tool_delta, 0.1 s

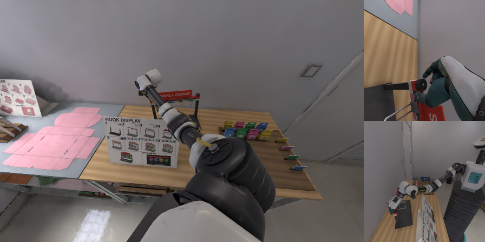R -212 494 688, 15 96 21, -83 1 55, 24, tips 15 20 124, 15 73 125, 6 44 74, -10 40 66, -21 39 59. Base. Head -56 46. Camera 733, 0 72 69, 100 0 0

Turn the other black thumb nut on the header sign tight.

R500501500491500471501t500499500i500500500m500500500r500500500l500500500 E500500
